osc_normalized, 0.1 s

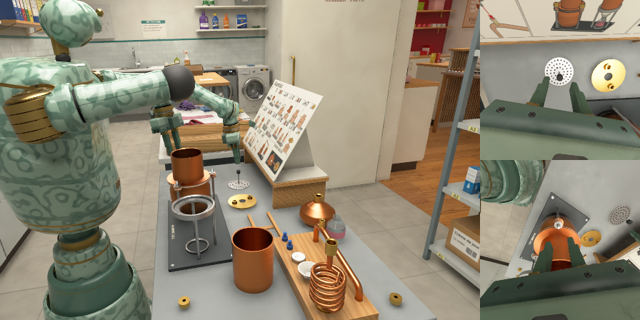R 343 81 226, 15 -15 -98, 71 70 0, 30. L 592 195 120, 15 -4 -99, -26 -96 0, 40. Base. Camera 355 -977 582, 19 91 -36, 98 -22 -3

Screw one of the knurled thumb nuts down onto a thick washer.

[0.020, -0.043, 0.102, 0.009, 0.006, -0.013, 0.46, 0.000, 0.000, 0.000, 0.000, 0.000, 0.000, 0.27, 0.000, 0.000, 0.000]
